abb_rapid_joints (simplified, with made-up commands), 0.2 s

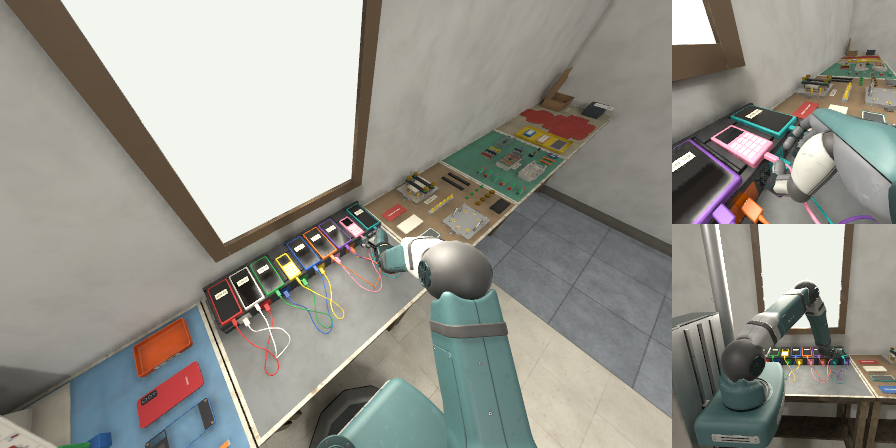R joints -55 58 95 -29 59, 422 591 77, -15 69 -71, 98 22 1, 12, tips 18 28 107, 17 66 108, 6 44 74. Torso joints 698. Base. Head 52 50. Camera -12 234 825, 40 51 -77, 79 -62 0
MoveAbsJ [-55.5,57.5,95.4,-28.8,58.6], v10, fine, tool0;
g_MoveTo 11.6;
Set_thumb [17.8,28.3,106.6];
Set_index [17.4,66.1,108.1];
Set_middle [6.3,43.6,74.3];
Set_torso [697.9];
Set_base [0.0,0.0,0.0];
Set_head [52.0,50.0];

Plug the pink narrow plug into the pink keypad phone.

MoveAbsJ [-54.6,51.0,101.2,-24.3,52.2], v200, fine, tool0;
g_MoveTo 21.6;
Set_thumb [16.3,18.8,107.6];
Set_index [15.9,75.1,108.6];
Set_middle [6.3,43.4,74.4];
